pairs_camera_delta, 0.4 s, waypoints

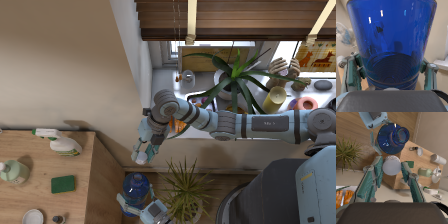R -84 139 1101, -34 72 61, -87 -1 -48, 40. L -133 274 1207, -70 -66 29, 70 -53 47, 89. Camera 2316, -5 -36 -93

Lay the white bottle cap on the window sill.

R: position x=+56 y=-23 z=+84 rotation rx=-14.6 ry=+32.2 rz=+30.0 grip=-40 | L: position x=+4 y=-1 z=-6 rotation rx=+2.9 ry=+3.3 rz=-1.4 grip=-10
